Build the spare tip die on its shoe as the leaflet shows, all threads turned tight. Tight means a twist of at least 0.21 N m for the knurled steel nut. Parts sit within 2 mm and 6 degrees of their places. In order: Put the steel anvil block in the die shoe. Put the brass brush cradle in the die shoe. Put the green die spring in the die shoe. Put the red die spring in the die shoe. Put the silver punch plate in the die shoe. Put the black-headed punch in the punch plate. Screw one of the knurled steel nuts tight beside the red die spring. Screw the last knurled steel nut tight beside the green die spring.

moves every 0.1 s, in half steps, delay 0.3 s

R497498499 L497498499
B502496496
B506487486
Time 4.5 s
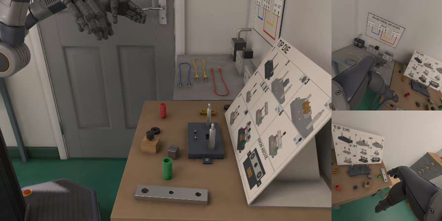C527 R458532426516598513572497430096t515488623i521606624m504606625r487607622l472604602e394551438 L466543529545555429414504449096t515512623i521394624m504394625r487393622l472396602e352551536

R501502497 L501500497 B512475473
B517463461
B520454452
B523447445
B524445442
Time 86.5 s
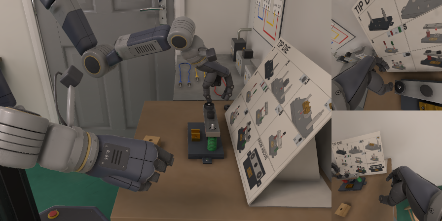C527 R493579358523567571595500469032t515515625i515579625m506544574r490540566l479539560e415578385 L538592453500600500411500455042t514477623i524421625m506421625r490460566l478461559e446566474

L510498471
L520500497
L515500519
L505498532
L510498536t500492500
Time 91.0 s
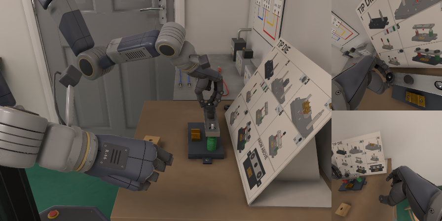C527 R492579358523567571595500469032t515515625i515579625m506544574r490540566l479539560e415578385 L531592445503600502413504451016t507471622i524437626m504443624r490459557l478459552e443567471

L497498492497542500500
L497498492497542500500
L495498490499542499500
L495498490499542499500
L495498490500542500500
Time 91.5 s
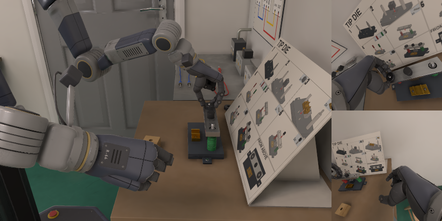C527 R493579358523567571595500469032t515515625i515579625m506544574r490540566l479539560e415578385 L532593445503600501401503485016t507470622i525437626m506443624r490458556l478459551e440570476

L494496492500542500500
L493496490497542500500t510474490i495523490r500499500
L491498489497542500500t510470488i494528489m499514494
L490498488500542500500t513471488i495525491m499515493
L487498488501542501500
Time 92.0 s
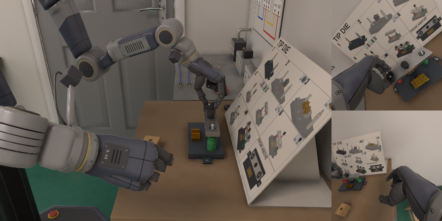C527 R493579358523567571595500469032t515515625i515579625m506544574r490540566l479539560e415578385 L532593445504600500402503521012t507468622i525437626m506444623r490458556l478459551e439571481

L484502491500542503500t513479491i492524491m500515493
L483504495499542501500t512478490m499516492
L483506495499542501500i490524491m499517492
L484506496500542503500t513477489i496528489
L484508496500542503500t513476489i495529489m500517491
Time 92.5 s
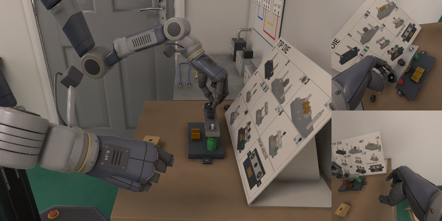C527 R493579358523567571595500469032t515515625i515579625m506544574r490540566l479539560e415578385 L534592444504600498416504554000t506456619i529441626m506448623r490457556l478459551e442570483

L483508498500540503500t512475488m499518490
L482508499500526503500t512474488i492528488
L480508501502512504500
hold
Lt511478489i493529488m497520489
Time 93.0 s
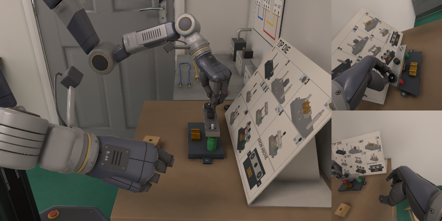C527 R493579357523567571595500469032t515515625i515579625m506544574r490540566l479539560e414578385 L534591443504600497440505580000t507457620i526441628m506449625r490457556l478459551e448567485

Lt511480490i494525490m497520488
Lt510490496i496519493m498512492r500501502l500500501
Lt507512504i499499498m500494497r500504504l500501503
Lt505527506i499486498m500482498r500502508l500501505
Lt508532507i500485499r500501507l501501504
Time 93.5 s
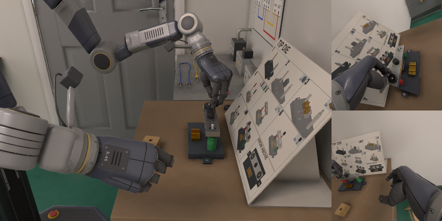C527 R493579357523567571595500469032t515515625i515579625m506544574r490540566l479539560e414578385 L534591443504600497443505582000t508451619i525443627m507447627r490457556l478459551e449566486

L485506505t508538507i499485498m499489500
Lt509535505i499494499r500500502l500500502
Lt510532502i499499499m500498500
Lt503507501r500500501l500500502
Lt498492500
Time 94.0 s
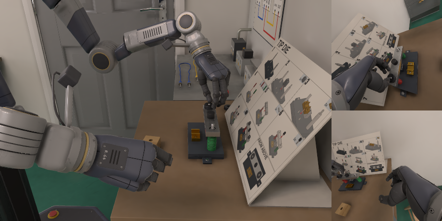C527 R492578358523567571595500469032t515515625i515579625m506544574r490540566l479539560e414578385 L532590443503600497444504583022t511465621i525427626m507429625r490460565l479460556e449566486

L497496500499498499500t496488500
L497496500499482499500t498492500l501501501
L497498500500464500500t499496500
L497498500500456500500
L499498501500454500500
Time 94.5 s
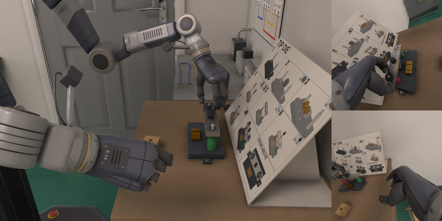C527 R493579358523567571595500469032t515515625i515579625m506544574r490540566l479539560e415578385 L532592443502600497443504582043t516484624i524426625m506427625r490460566l478460559e448567486

L499498501500454500500
L497498500501458499500
L497498500501474499500
hold
hold
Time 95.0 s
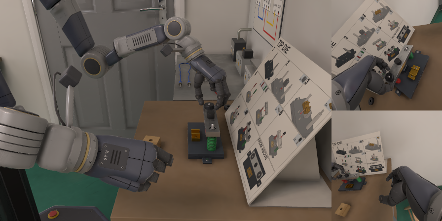C527 R493579358523567571595500469032t515515625i515579625m506544574r490540566l479539560e415578385 L532592444503600498416503554039t515480624i524426625m506427625r490460566l479461559e442570483

L499500501500490500500t500496500i500503500m500504500
L499500501500478500500t500495500i500504500m500505500
L497500500500474500500t500495500m500505500
L497500500500474500500t500496500i500504500m500505500
L499500501500474500500t500501500m500505500
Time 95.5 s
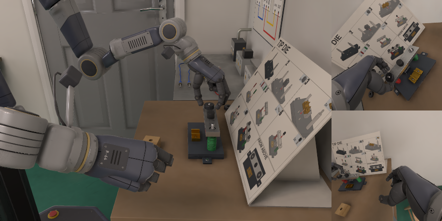C527 R493579358523567571595500469032t515515625i515579625m506544574r490540566l479539560e415578385 L532592444503600499409503541037t515479624i524427625m506428625r490460566l479461559e440571482

L499500501499476499500t500501500i500504501m500505500
L499500501500486500500i500503501m499500500
L497500500i500505500m500499500
L497500500500500500500i500507500
Lt501493499i500504499m500504499
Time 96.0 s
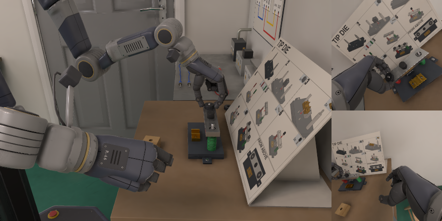C527 R493579358523567571595500469032t515515625i515579625m506544574r490540566l479539560e415578385 L532592444504600499402504518028t515477625i524433625m507435626r490460566l479461559e439571480

Lt502481495i498509496m500509496r500500497l500500498
Lt502481495
Lt502479494i498511496m499510496r500500497l501500497
Lt502476493i498513496m499511496r500500497
Lt503475491i498514495m499512495r500500497l501499498
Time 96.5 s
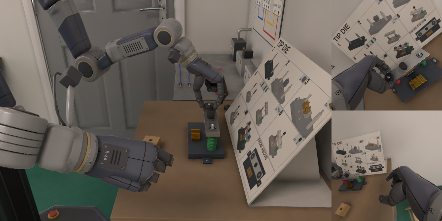C527 R493579358523567571595500469032t515515625i515579625m506544574r490540566l479539560e415578385 L532592443504600499401504516024t515474624i524436626m506436625r490460565l479461559e439571480

Lm500512495r500500497l500500498
Lr500500497l500500498
L497496503l500500498
Li498514496r500499497l500499498
hold
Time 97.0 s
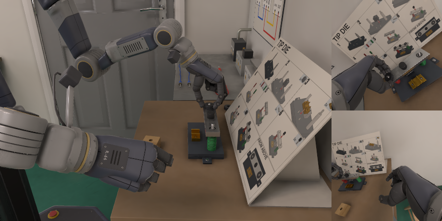C527 R493579358523567571595500469032t515515625i515579625m506544574r490540566l479539560e415578385 L531593443503600499401503516022t515473624i524436625m506436625r490460561l479460555e439571480

L499496501500508500500t502475492l500499498
L499496501500522500500i497514495r500499499
L499496501500532500500l500499499
L499498501500536500500t501472490i497516494m499513494r500498499
L497498500499536499500t500468487i497518493m499514493
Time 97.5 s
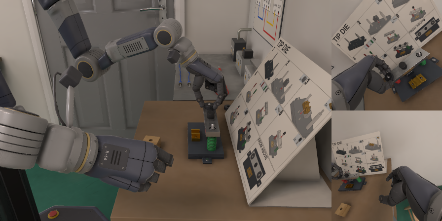C527 R493579358523567571595500469032t515515625i515579625m506544574r490540566l479539560e415578385 L531592443503600499402503518022t515473624i525436626m506436625r490459557l478459552e439571480

L497496500499536499500t499465485i497520492m500515493
L497496500500538500500t497465485i498521492r499499500
L497496500500538500500t495466486
L496496499500536500500t494466485
L496498499500536500500
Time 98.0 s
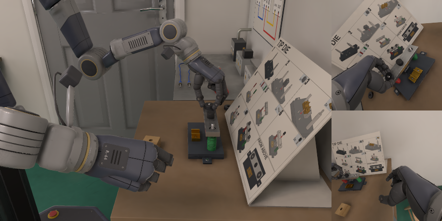C527 R493579358523567571595500469032t515515625i515579625m506544574r490540566l479539560e415578385 L532592444503600498412504548021t521472624i523435626m505438624r490457556l478459551e440571483

L494498497500532500500t492466485
L494496497500524500500
L493496496499518501500
L493496496499516501500t490466485m500512494
L493498496500514500500t497467486
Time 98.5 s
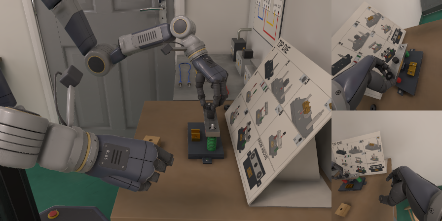C527 R493579358523567571595500469032t515515625i515579625m506544574r490540566l479539560e415578385 L532592444503600498432504573020t523472624i525435626m505440624r490457556l478459551e445569485

L490498496500514500500t508474490i495523491
L486498500500510503500t513484494i495522492m500513494
L485498502500506503500
Lt513486494i497522492m499514494
Lt512485494i497524491m499515493
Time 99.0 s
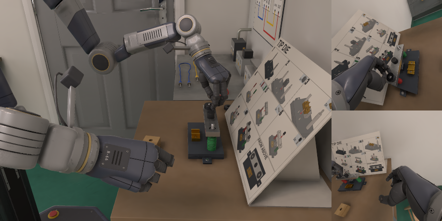C527 R493579357523567571595500469032t515515625i515579625m506544574r490540566l479539560e415578385 L533592443503600497442504582000t505450615i524438625m505444622r490457556l478459551e448567486

Lm500517492
Lt512490496i498521492m500514493
Lt507507503i501507496m499500497r500500503l501502502
L487492505t507529507i503489499m500486500r501504506l501502505
L486474506500496503500t507537508i502486499m501480500r501504507l501502507
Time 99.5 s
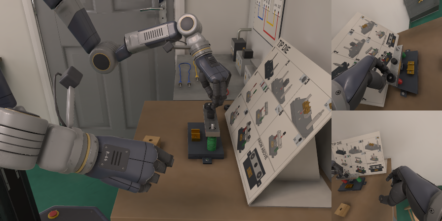C527 R493579357523567571595500469032t515515625i515579625m506544574r490540566l479539560e414578385 L533592443504600497444505583000t505448616i521439626m507443625r490457556l478459551e448567486

L496456516501488501500t504538507i502482500r500501506l500501506
L515440531501480501500t505519502i501490500
L531438548500470503500t504504500i500497500m500497500r500500502
L543456571500460503500t503498500r500500501
L547476585501454501500
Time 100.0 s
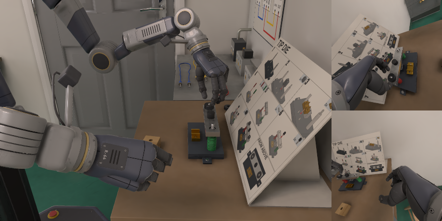C527 R492578358523567571595500469032t515515625i515579625m506544574r490540566l479539560e414578385 L531586445503600497441504581042t511481624i524425625m506424625r490460564l479461558e449566486

L550492590501450501500
L548512586501448501500
L547534579501448501500
L538560565501450501500
L529580549503452500500
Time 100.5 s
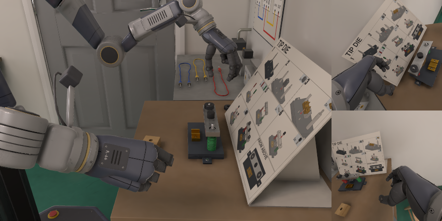C527 R493579358523567571595500469032t515515625i515579625m506544574r490540566l479539560e415578385 L543577464501600498415502553049t515485624i524422625m506422625r490460566l478461559e455562489

L517592532503456500500
L508592518501464499500
L503580508500474500500
L500560503500484500500
L499536499
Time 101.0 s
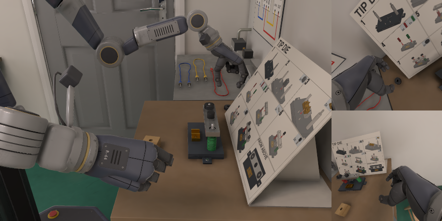C527 R493579358523567571595500469032t515515625i515579625m506544574r490540566l479539560e415578385 L553594480500600500400500509049t515485624i524422625m506422625r490460566l478461559e453563489

L497514497501498499500
hold
L497498500
hold
hold
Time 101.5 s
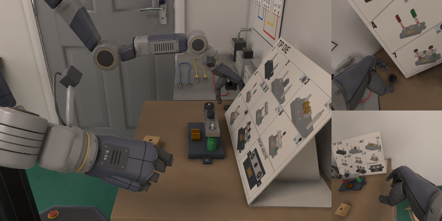C527 R493579358523567571595500469032t515515625i515579625m506544574r490540566l479539560e415578385 L554608481500600500400500496049t515485624i524422625m506422625r490460566l478461559e450565488

L499508501t500496500i500504500m500504500
L499516501t500495500i500505500m500505500
L497516500t500495500i500505500
L497514500t500496500i500505500m500505500
L497510500t500496500i500505500m500505500
